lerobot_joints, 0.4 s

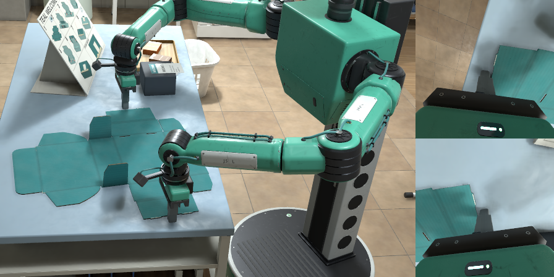R joints 81 54 -87 98 -96 87 -127, 602 -322 12, 0 0 -100, -15 -99 0, 0. L joints 90 38 -99 79 91 -81 32, 691 255 12, 0 0 -100, -15 -99 0, 0. Torso joints 580. Camera 1211 1299 993, -42 -73 -54, -89 45 8
{"right_j1.pos": 81.4, "right_j2.pos": 54.3, "right_j3.pos": -86.7, "right_j4.pos": 98.1, "right_j5.pos": -95.7, "right_j6.pos": 86.7, "right_j7.pos": -127.4, "right_grip.pos": 0, "left_j1.pos": 89.9, "left_j2.pos": 38.0, "left_j3.pos": -98.5, "left_j4.pos": 79.1, "left_j5.pos": 91.3, "left_j6.pos": -81.4, "left_j7.pos": 32.1, "left_grip.pos": 0, "t1.pos": 580.0}

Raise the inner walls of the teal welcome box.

{"right_j1.pos": 82.2, "right_j2.pos": 53.6, "right_j3.pos": -86.2, "right_j4.pos": 99.2, "right_j5.pos": -94.9, "right_j6.pos": 87.8, "right_j7.pos": -125.8, "right_grip.pos": 0, "left_j1.pos": 90.6, "left_j2.pos": 37.8, "left_j3.pos": -98.0, "left_j4.pos": 80.6, "left_j5.pos": 91.7, "left_j6.pos": -82.4, "left_j7.pos": 33.7, "left_grip.pos": 0, "t1.pos": 579.6}
